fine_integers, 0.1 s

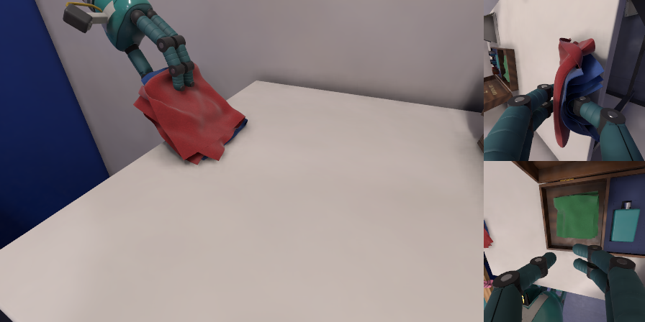R 492 -292 229, 1 30 -95, -1 -95 -30, 22, tips 0 -20 146, 12 19 146, -12 20 147. L 467 282 84, -2 -71 -70, 0 70 -71, 0, tips 0 10 146, 12 -8 147, -12 -8 147. Base. Head 26 35. Camera 187 38 192, 73 36 -58, 44 -90 0
49214,-29210,22863,-28365,138,-79,2201,0,-1967,14552,1151,1913,14617,-1152,1973,14703,46737,28235,8447,-174,-28825,12085,38,0,995,14593,1151,-752,14723,-1152,-753,14741,0,0,0,4509,6180

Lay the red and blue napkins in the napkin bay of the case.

49225,-29201,22847,-28364,138,-84,2191,0,-1962,14557,1152,1873,14598,-1151,2001,14701,46774,27497,9824,-196,-29046,11648,0,0,-1609,13151,1151,1303,13650,-1152,1414,13675,-11,-1,0,4509,6178
